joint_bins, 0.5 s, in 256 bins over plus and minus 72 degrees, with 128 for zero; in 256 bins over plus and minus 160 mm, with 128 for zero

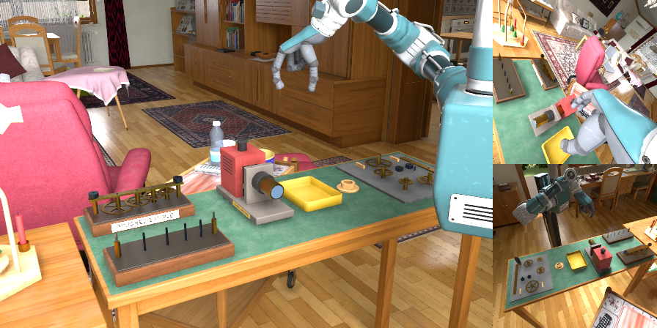R joints 117 60 -77 121 87 -98 63, 453 -182 343, 0 1 -100, 100 -7 0, 64, tips 15 6 124, 24 83 125, 6 87 125, -10 40 67, -22 39 59. Torso joints 599. Base. Camera 62 881 553, 41 -85 -34, -90 -44 -1

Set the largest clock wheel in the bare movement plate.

121 161 130 134 122 130 112 106 128 133 128 128 124 128 128 121 128 128 128 128 128 128 128 128 128 128 128
